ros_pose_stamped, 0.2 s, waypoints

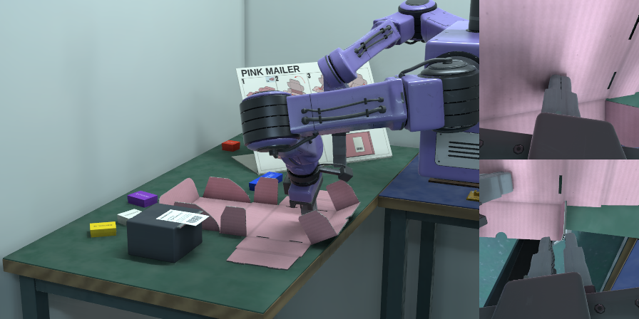R 359 -145 126, -6 4 -100, 26 -96 -5, 15. L 395 -50 15, 3 -43 -90, 3 -90 43, 0. Base. Camera -124 1537 632, 38 -88 -28, -92 -40 -1
right_pose: {position: {x: 0.3587, y: -0.1454, z: 0.1258}, orientation: {x: -0.990, y: -0.133, z: 0.029, w: 0.022}}
right_gripper: {position: 0.0152}
left_pose: {position: {x: 0.3951, y: -0.0500, z: 0.0154}, orientation: {x: 0.975, y: 0.019, z: 0.009, w: 0.220}}
left_gripper: {position: 0.0000}
base: {forward: 0.0000, left: 0.0000, turn_left: 0.000}

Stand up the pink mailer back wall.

right_pose: {position: {x: 0.3815, y: -0.1444, z: 0.1247}, orientation: {x: -0.972, y: -0.233, z: 0.010, w: 0.041}}
right_gripper: {position: 0.0552}
left_pose: {position: {x: 0.3954, y: -0.0511, z: 0.0039}, orientation: {x: 0.976, y: 0.019, z: 0.006, w: 0.216}}
left_gripper: {position: 0.0050}
base: {forward: -0.0001, left: 0.0000, turn_left: 0.000}
